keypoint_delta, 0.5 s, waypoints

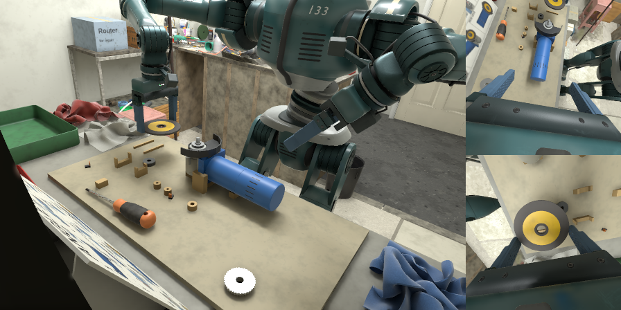R -176 332 777, 1 100 0, -62 0 -78, 96. L 152 221 514, -50 76 40, 62 0 78, 110. Base. Camera 438, 3 47 88, 100 -7 0

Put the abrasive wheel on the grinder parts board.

R454560540491501492502500509 L500500500 B500500500
